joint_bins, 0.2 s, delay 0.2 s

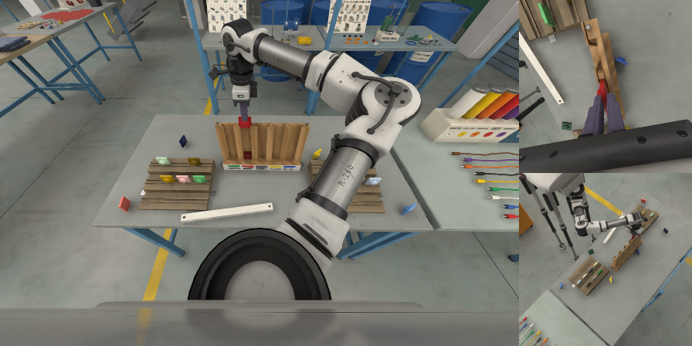R joints 44 108 -84 95 -72 94 -37, 754 52 270, 0 0 -100, 100 -1 0, 7. Torso joints 663. Base. Head 0 54. Camera 243 0 645, 58 0 -81, 0 -100 0

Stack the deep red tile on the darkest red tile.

128 128 128 128 128 128 128 84 128 128 128 128 128 128
